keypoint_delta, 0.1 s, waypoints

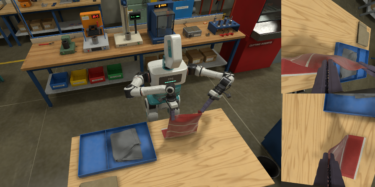R 192 1040 775, 11 96 -24, -19 26 95, 3. L 416 1010 817, -54 77 -34, -64 -64 -42, 3. Base. Camera 1386, -3 70 71, 100 4 0

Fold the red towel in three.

R502513495502500501504498492 L503512488499499498506504501 B500500499
